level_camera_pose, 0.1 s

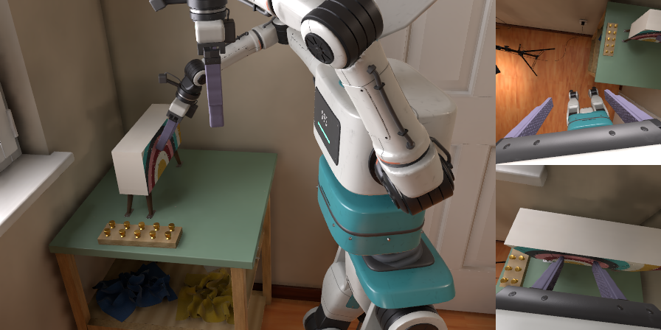R -287 674 1360, -49 87 8, 16 0 99, 70. L -76 355 860, 0 100 0, -11 0 99, 128. Base. Camera 1630, -2 49 87, 100 4 0
R428669590451587508516500599070 L481589465500600500489500599128 B500500500

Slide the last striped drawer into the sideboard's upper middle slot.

R430668590451587508516500599070
